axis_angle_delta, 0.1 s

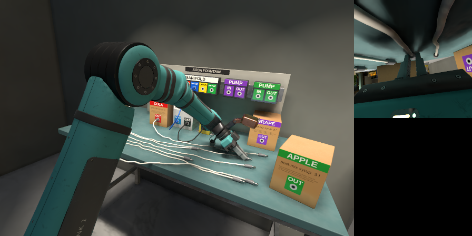R 793 -392 797, -8 -77 -63, 99 -11 0, 14. Base. Camera 8 -290 1198, 91 27 -31, 30 -95 6

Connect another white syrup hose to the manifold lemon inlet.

position: 0.0 0.0 0.1; rotation: -0.09 -0.36 0.93 0.1; gripper: 0.0
base: 0.0 0.0 0.0
